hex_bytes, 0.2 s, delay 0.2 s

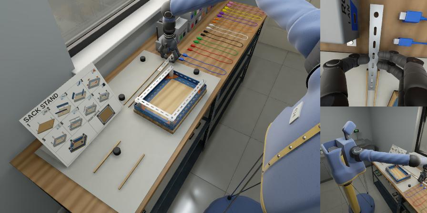R 39 979 1221, 0 100 0, 86 0 -52, 17, tips 0 -21 158, 15 19 160, -15 19 160. Base. Camera 987, -2 77 64, 100 2 0

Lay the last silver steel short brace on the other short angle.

7FF7FF712800800800FB68008137FB8007F27FB8007E47F2800800800
